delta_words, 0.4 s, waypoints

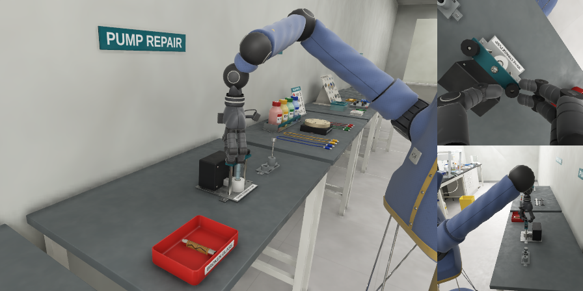R 56 338 890, 0 100 -1, 19 -1 -98, 27, tips 0 -25 158, 15 25 160, -15 24 160. Camera 1289, 1 31 95, 100 -4 0

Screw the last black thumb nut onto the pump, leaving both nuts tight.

R left 2 near 2 ccw 46 close 1t500500500i500500500m500500500
